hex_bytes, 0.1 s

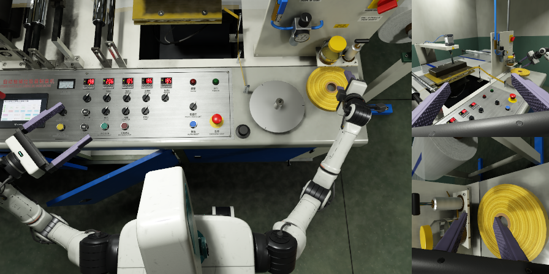R 525 1084 494, 19 64 74, -16 77 -62, 55. L -385 829 251, 73 13 68, 69 -9 -72, 128. Camera 1984, -1 97 24, 100 1 0

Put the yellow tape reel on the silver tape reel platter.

8008048128017EF7EDBBE800800800800800800000
